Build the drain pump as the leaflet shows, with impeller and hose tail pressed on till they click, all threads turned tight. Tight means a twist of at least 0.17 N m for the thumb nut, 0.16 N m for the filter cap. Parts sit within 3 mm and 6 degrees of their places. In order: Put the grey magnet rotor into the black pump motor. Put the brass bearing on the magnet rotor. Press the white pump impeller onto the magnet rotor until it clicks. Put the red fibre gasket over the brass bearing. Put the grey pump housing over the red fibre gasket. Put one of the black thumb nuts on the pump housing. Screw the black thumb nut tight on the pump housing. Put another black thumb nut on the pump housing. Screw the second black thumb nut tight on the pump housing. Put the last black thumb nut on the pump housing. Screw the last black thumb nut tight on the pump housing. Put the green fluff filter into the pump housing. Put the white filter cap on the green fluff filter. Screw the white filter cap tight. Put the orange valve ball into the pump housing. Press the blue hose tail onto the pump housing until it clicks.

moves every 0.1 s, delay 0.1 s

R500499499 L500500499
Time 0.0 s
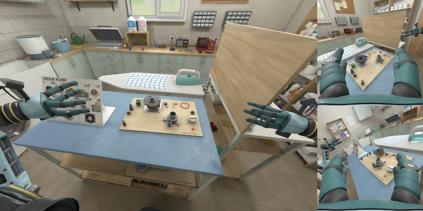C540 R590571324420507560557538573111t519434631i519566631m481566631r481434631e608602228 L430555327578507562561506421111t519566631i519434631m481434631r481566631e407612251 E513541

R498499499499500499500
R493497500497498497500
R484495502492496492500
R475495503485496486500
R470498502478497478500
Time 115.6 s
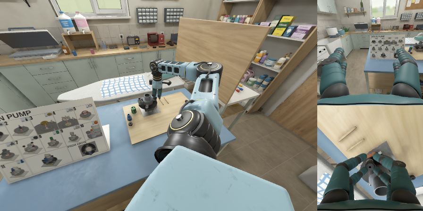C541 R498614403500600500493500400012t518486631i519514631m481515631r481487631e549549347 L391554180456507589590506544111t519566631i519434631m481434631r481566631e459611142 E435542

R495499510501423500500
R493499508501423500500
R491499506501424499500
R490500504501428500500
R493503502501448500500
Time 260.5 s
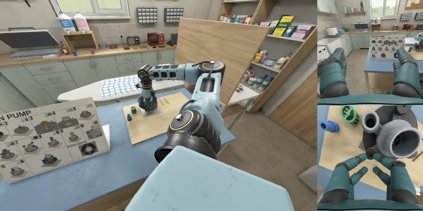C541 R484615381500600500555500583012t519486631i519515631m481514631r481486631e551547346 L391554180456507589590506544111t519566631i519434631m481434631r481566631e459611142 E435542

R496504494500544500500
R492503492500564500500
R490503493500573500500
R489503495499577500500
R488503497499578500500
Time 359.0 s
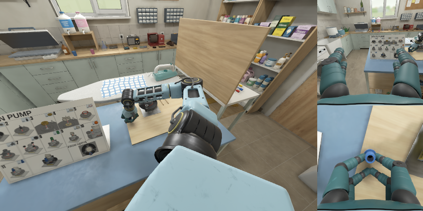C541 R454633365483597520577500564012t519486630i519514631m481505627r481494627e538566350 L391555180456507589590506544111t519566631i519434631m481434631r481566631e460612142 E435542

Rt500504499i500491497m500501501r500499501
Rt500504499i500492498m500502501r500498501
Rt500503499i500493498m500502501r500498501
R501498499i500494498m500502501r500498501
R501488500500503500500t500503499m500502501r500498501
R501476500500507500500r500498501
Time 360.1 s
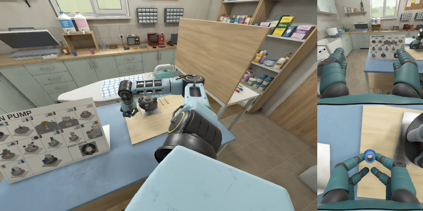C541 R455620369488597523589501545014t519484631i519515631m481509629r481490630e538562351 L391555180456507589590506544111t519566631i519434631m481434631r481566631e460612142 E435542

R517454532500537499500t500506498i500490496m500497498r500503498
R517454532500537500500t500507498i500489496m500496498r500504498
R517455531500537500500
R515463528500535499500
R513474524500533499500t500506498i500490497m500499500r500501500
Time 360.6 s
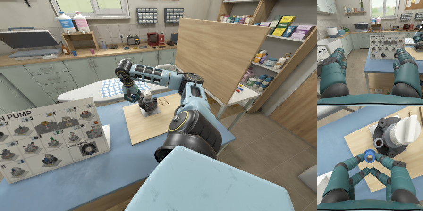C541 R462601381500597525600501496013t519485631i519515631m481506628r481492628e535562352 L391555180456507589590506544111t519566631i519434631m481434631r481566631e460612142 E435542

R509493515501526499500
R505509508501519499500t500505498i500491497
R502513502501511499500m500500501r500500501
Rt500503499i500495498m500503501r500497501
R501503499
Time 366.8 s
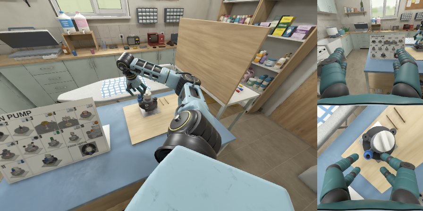C541 R469596389509596525595499468048t518467631i519532631m481532631r481467631e533563352 L391555180456507589590506544111t519566631i519434631m481434631r481566631e460612142 E435542

R567473522503479499500e564420471
R571476523503479500500e559425461
R570478522503480501500e550444458
R565480521503482501500
R555484518503485501500
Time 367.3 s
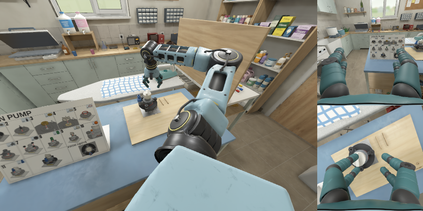C541 R494585399501595531600500497049t518467631i519533631m481533631r481467631e556536341 L390555180456507589590506544111t519566631i519434631m481434631r481566631e460612142 E435542

R543488514502489500500
R527493508502493500500
R514496504
hold
hold
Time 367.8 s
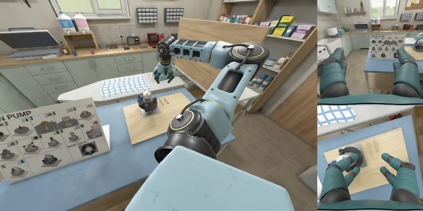C541 R508582403496594534599500510049t518467631i519533631m481533631r481467631e565530332 L390555180456507589590506544111t519566631i519434631m481434631r481566631e459612142 E435542

hold
hold
hold
hold
hold
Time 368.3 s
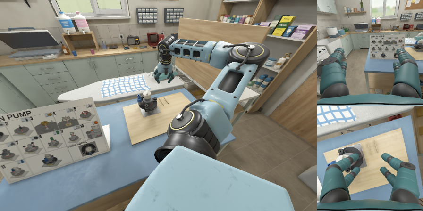C541 R508582404496594534599500510049t518467631i519533631m481533631r481467631e565530331 L391555180456507589590506544111t519566631i519434631m481434631r481566631e459612142 E435542

hold
hold
hold
hold
hold
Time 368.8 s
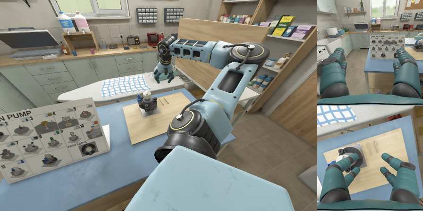C541 R508582404496594534599500510049t518467631i519533631m481533631r481467631e565530331 L391555180456507589590506544111t519566631i519434631m481434631r481566631e459612142 E435542

done
